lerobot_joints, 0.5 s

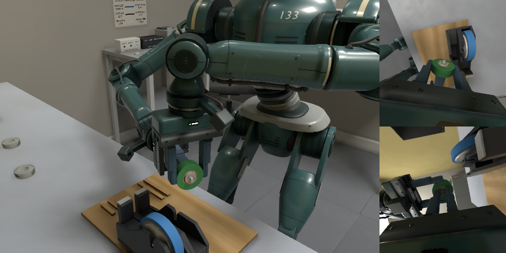R joints 51 36 -77 100 -102 -6 -110, 513 40 157, 50 87 1, 0 1 -100, 16. L joints 89 18 -86 76 -91 93 -62, 526 61 161, -1 -1 -100, 86 -50 0, 49. Torso joints 329. Base. Camera 902 349 466, -73 -55 -41, -60 80 0
{"right_j1.pos": 51.1, "right_j2.pos": 36.1, "right_j3.pos": -77.1, "right_j4.pos": 100.5, "right_j5.pos": -102.3, "right_j6.pos": -6.2, "right_j7.pos": -109.9, "right_grip.pos": 14, "left_j1.pos": 89.2, "left_j2.pos": 17.9, "left_j3.pos": -85.9, "left_j4.pos": 75.9, "left_j5.pos": -91.2, "left_j6.pos": 93.5, "left_j7.pos": -62.2, "left_grip.pos": 45, "t1.pos": 329.4, "forward.pos": 0.0, "left.pos": 0.0, "turn_left.pos": 0.0}

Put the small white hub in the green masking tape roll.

{"right_j1.pos": 51.8, "right_j2.pos": 40.0, "right_j3.pos": -79.1, "right_j4.pos": 103.5, "right_j5.pos": -103.4, "right_j6.pos": -8.1, "right_j7.pos": -107.8, "right_grip.pos": 14, "left_j1.pos": 89.2, "left_j2.pos": 17.8, "left_j3.pos": -85.9, "left_j4.pos": 75.7, "left_j5.pos": -91.2, "left_j6.pos": 93.5, "left_j7.pos": -64.0, "left_grip.pos": 36, "t1.pos": 329.4, "forward.pos": -0.1, "left.pos": -0.2, "turn_left.pos": 0.0}
